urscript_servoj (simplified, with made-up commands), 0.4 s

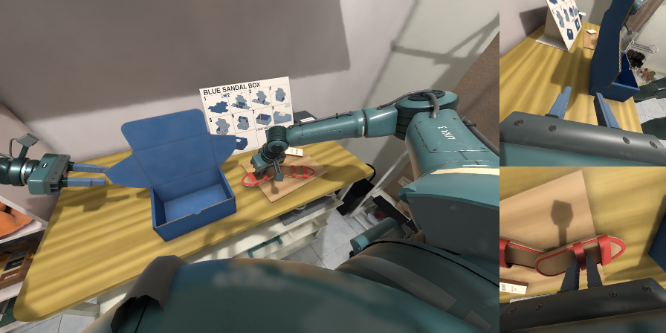R joints 89 57 -112 107 65 -58 58, 486 -268 45, 31 1 -95, -4 100 0, 14. L joints 83 42 -100 49 -23 77 -98, 583 223 157, -1 -86 -50, -100 -1 2, 44. Torso joints 393. Base. Head -25 45. Camera 103 -34 523, 64 -30 -71, -42 -91 0
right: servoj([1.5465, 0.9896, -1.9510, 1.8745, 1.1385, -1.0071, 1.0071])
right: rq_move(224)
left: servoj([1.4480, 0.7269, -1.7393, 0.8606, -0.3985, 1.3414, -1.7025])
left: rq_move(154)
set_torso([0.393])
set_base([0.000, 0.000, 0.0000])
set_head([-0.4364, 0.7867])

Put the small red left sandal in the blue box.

right: servoj([1.6151, 1.0214, -1.9108, 1.9188, 1.2096, -1.0855, 0.9710])
right: rq_move(239)
left: servoj([1.4446, 0.7251, -1.7391, 0.8575, -0.3981, 1.3412, -1.7057])
set_torso([0.394])
set_base([0.000, 0.000, -0.0003])
